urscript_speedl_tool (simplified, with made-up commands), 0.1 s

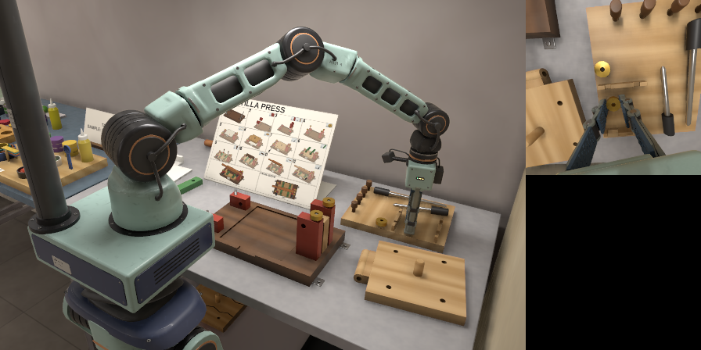R 381 606 916, 0 100 0, 32 0 95, 27. Base. Camera 1500, 0 45 89, 100 0 0

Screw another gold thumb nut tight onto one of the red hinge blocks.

speedl(in_tool([0.022, -0.005, -0.090, -0.01, 0.00, -0.18]), a=5)
rq_move(255)
set_base([0.000, 0.000, 0.00])
